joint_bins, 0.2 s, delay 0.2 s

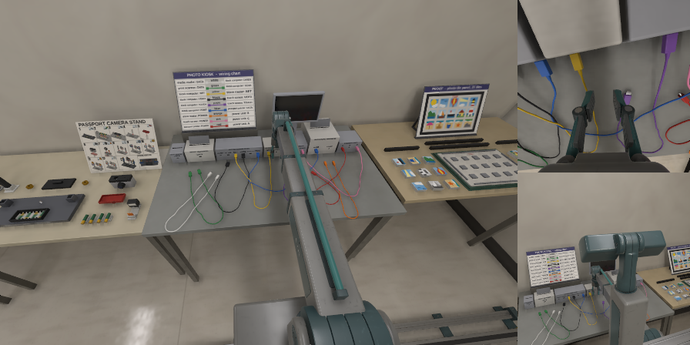R joints 1 90 144 163 0 -88 8, 825 -12 931, 4 -1 -100, -15 -99 0, 31. Torso joints 669. Base. Camera 34 162 1659, 68 -7 -73, -10 -100 0

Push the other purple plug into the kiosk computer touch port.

130 128 125 125 128 129 132 84 128 128 128 128
